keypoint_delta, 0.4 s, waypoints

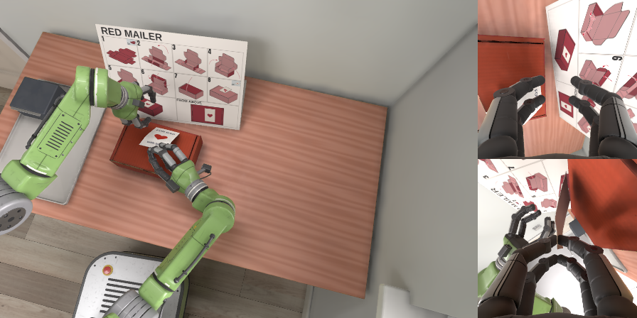R -219 824 277, -70 9 71, -32 85 -42, 0, tips 19 -4 146, 18 6 146, -18 5 146, -18 -5 146. L -265 817 401, 13 95 28, 25 -31 92, 40, tips 19 28 146, 18 -27 146, -18 -28 147, -18 28 147. Base. Camera 981, 1 96 29, 100 -1 0

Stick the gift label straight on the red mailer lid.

R499509498502497501501497501t500524484i500468477m500466475r500535475 L522513492497498503499498512t500500500i500500500m500500499r500500499 B500500500
